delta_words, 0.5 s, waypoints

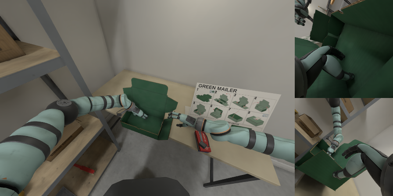R 145 465 291, -45 80 40, -71 -59 39, 56, tips 12 4 105, 18 73 105, 3 73 105. L -44 599 408, 13 95 28, -92 2 39, 56, tips 11 -6 104, 16 -75 105, 3 -75 105. Base. Head -3 39. Camera 613, 0 70 71, 100 0 0

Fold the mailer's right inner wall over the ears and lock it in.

R right 62 down 53 near 12 tipaway 5 ccw 4 tipright 1 close 1t500500500i500500500m500500500 L left 1 down 9 away 1 tipleft 1 open 2t502501500i502500501m500499500 B500500500
